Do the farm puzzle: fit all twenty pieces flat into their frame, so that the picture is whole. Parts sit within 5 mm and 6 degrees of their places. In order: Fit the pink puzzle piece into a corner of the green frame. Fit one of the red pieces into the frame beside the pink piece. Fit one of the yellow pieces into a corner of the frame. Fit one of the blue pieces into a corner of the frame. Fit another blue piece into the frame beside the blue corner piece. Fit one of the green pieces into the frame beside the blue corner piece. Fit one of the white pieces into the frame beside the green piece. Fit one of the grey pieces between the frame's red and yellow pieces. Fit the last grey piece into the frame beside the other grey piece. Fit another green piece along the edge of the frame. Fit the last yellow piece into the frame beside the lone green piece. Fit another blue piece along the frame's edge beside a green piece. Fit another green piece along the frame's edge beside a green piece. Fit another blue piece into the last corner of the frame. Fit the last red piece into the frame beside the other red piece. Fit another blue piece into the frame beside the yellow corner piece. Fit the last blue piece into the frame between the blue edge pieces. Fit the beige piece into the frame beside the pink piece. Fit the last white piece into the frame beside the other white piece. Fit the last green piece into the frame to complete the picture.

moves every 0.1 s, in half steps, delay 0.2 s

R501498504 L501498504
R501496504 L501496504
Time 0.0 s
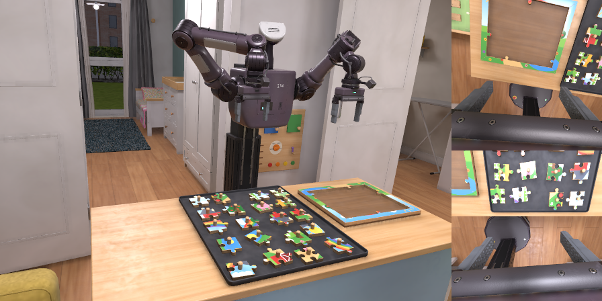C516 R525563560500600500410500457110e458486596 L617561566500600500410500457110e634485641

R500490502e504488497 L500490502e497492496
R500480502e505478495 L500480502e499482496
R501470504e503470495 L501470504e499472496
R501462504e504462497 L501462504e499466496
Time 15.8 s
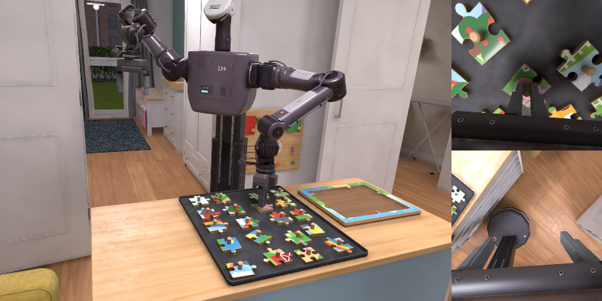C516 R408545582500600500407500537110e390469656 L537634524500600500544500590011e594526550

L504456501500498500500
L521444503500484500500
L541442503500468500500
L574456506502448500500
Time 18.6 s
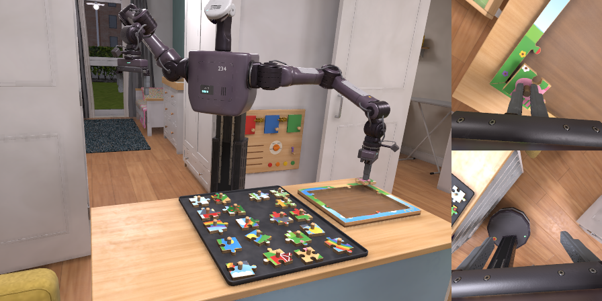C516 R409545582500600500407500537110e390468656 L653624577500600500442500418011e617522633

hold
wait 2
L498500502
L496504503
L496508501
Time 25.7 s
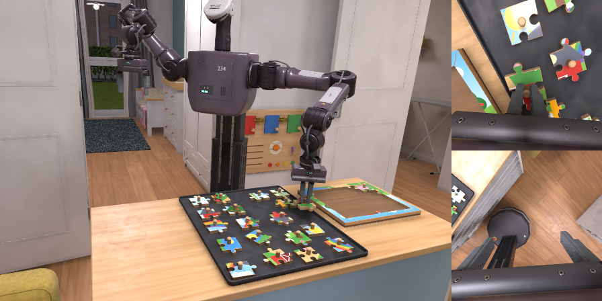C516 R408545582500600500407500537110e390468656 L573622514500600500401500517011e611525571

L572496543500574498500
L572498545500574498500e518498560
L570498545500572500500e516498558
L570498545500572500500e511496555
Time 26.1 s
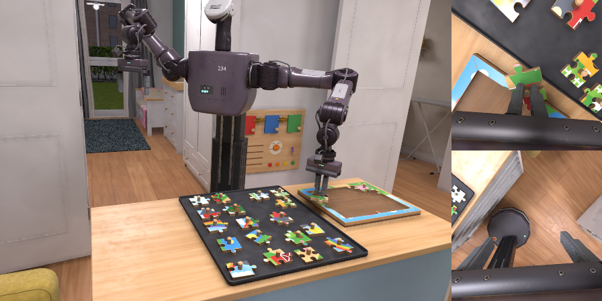C516 R409545582500600500407500537110e390468656 L589620523500600500425500566011e618523586

L572498545500574498500e509492553
L572498545500574498500e507490552
L572498545500574500500e504486546
L572498545500574500500e501486540
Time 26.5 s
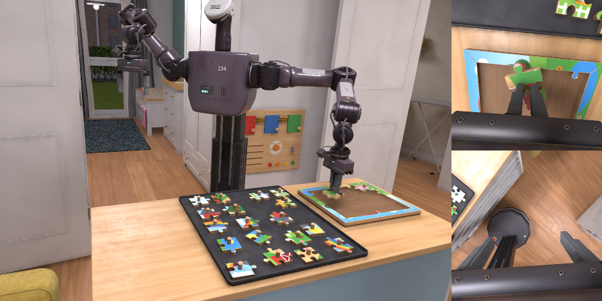C516 R409545582500600500407500537110e390468656 L605620532500600500471500596011e620522599

L572498545500572498500
L570498545500572498500
L572498543500574500500
L570498543500574500500
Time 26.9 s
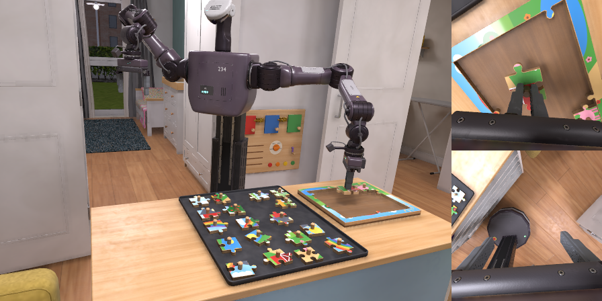C516 R409545582500600500407500537110e390469656 L622620542500600500527500596011e621519609

L570498545498574500500e497480519
L572498545498574500500e498484511
L572502545500574500500e497478505
L568504545500570498500e497482494
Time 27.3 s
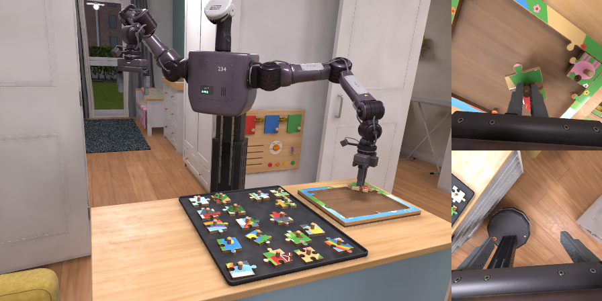C516 R409545582500600500407500537110e390468656 L638620551500600500574500567011e620513614

L559506537500562498500e498486490
L548510531500552498500e500492486
L532514521500536500500e501500484
L516514513500524500500
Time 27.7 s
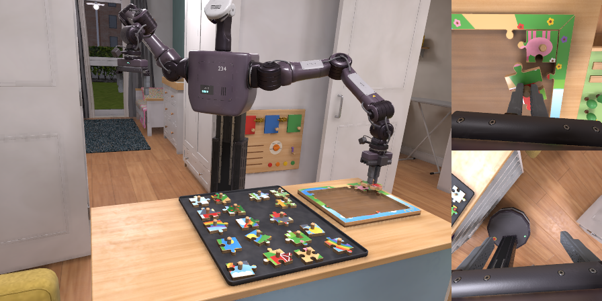C516 R409545582500600500407500537110e390468656 L653621560500600500598500521011e619509613

L505506505
L501500504500504498500
hold
hold
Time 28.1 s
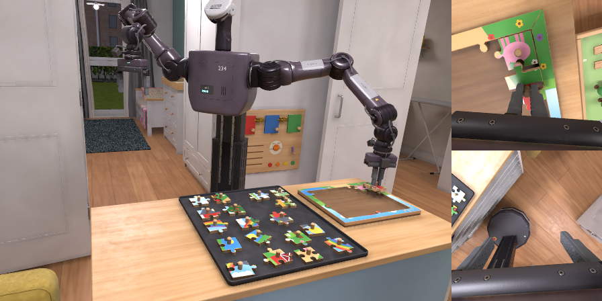C516 R409545582500600500407500537110e390468656 L658624563500600500600500501011e620509611

hold
hold
L500500502500500502500
L500504502
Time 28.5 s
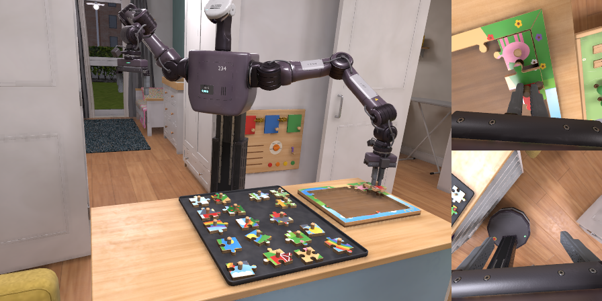C516 R409545582500600500407500537110e390468656 L658624563501600500600499501011e620509611

L498508500
L498510500
L500510500
L500508500
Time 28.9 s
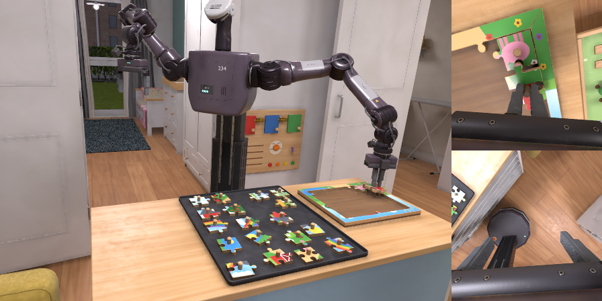C516 R409545582500600500407500537110e390468656 L658626563500600500600500501011e620510610

L498508502
L498510502
L498510502
L498508502
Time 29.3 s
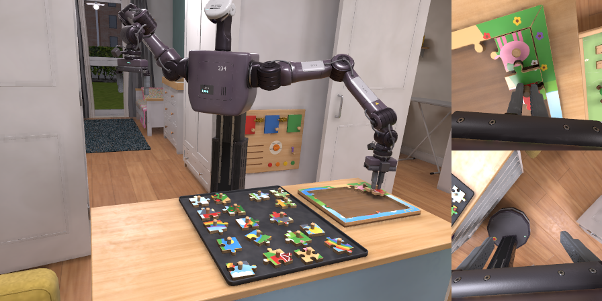C516 R409545582500600500407500537110e390468656 L658628563500600500600500501011e620511609

L498508502
L498510502
L498510502
L500508502
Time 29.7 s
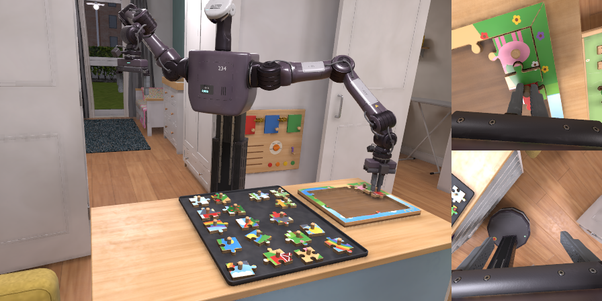C516 R409545582500600500407500537110e390468656 L658631563500600500600500500011e620512608

L500506502
hold
hold
hold
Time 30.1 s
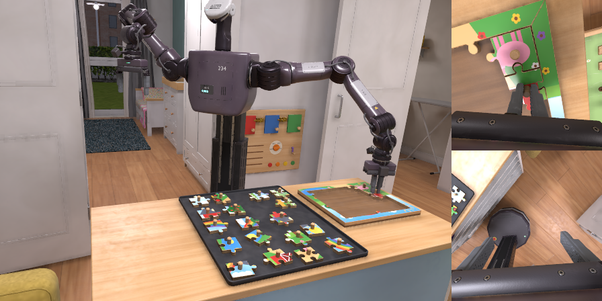C516 R408545582500600500407500537110e390468656 L658632563500600500600500501011e620513606

L498500502500500500525
hold
L498498502
hold
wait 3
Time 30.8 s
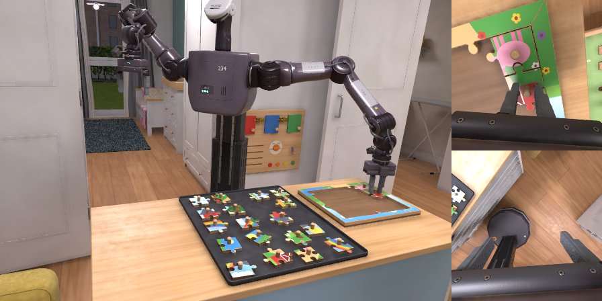C516 R409545582500600500407500537110e390468656 L658632563500600500600500501032e620513606

hold
hold
L500476502
L496456499
L475450482e497484519
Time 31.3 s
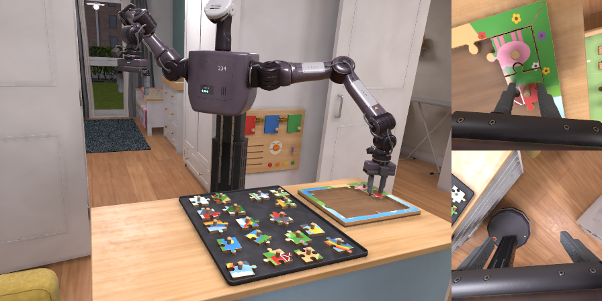C516 R409545582500600500407500537110e390468656 L658632563500600500600500501036e620513607

L451456460e499494506
L429470439e501502492
L415486425e502510475
L407494418e502516463
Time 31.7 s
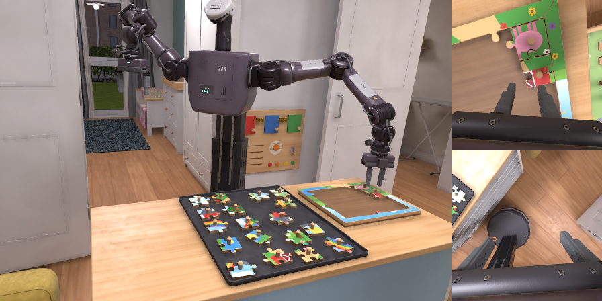C516 R409545582500600500407500537110e390468656 L652623558500600500600500501036e620509610

L408496420e500520453
L408498422e499524447
L408498422e496528438
L410496420e493530434
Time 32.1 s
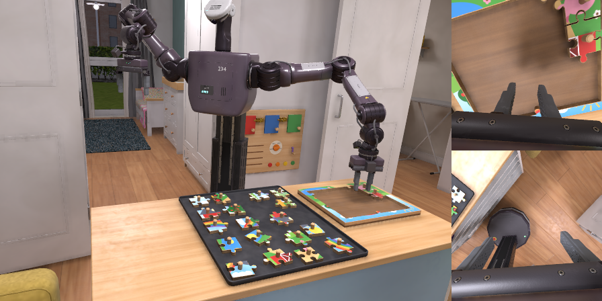C516 R409545582500600500407500537110e390469656 L630621538500600500600500501036e620512603

L408498420e488534429
L408498420
L408498422
L408496422
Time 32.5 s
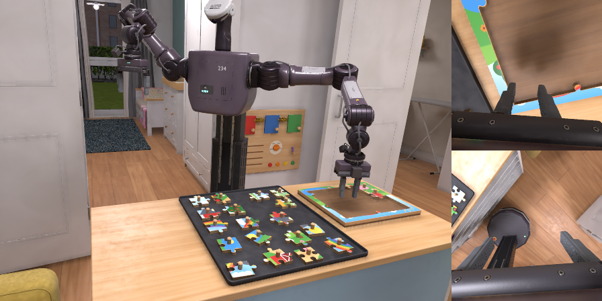C516 R409545582500600500407500537110e390468656 L610621520500600500600500501036e618519589

L410498420
L408500420
L410502424
L422510436
